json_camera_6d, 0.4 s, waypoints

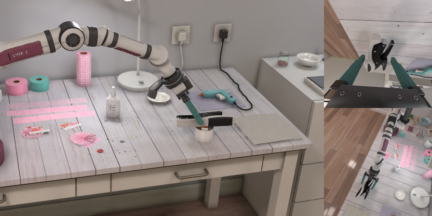R 112 24 1755, 51 75 42, -20 -38 90, 79. Camera 889, 5 -89 -45
{"arm": {"position": [0.112, 0.024, 1.755], "rotation": [-0.838, 0.544, 0.041, -0.201, -0.377, 0.904], "gripper": 0.079}}

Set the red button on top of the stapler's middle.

{"arm": {"position": [0.086, -0.007, 1.732], "rotation": [-0.852, 0.510, 0.118, -0.101, -0.381, 0.919], "gripper": 0.079}}
